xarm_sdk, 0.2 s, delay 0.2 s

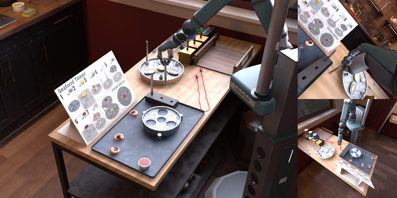R 428 383 1069, 0 0 -100, 72 70 0, 2, tips 15 37 124, 25 53 126, 6 56 125. Base. Camera -990 1106 2016, 73 -33 -60, -41 -91 -1
arm.set_servo_cartesian([428.4, 383.1, 1069.0, -179.9, -0.2, 134.2])
arm.set_gripper_position(21)
arm.move_thumb(14.7, 37.2, 124.0)
arm.move_index(25.0, 53.1, 125.7)
arm.move_middle(6.0, 55.9, 124.9)
base.move(0.0, 0.0, 0.0)

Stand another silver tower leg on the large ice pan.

arm.set_servo_cartesian([525.3, 301.9, 1085.9, -179.9, -0.2, 121.4])
arm.set_gripper_position(0)
arm.move_thumb(16.4, 44.5, 121.7)
arm.move_index(23.5, 48.6, 124.0)
arm.move_middle(5.8, 52.6, 123.4)
base.move(-0.3, 0.0, 0.0)
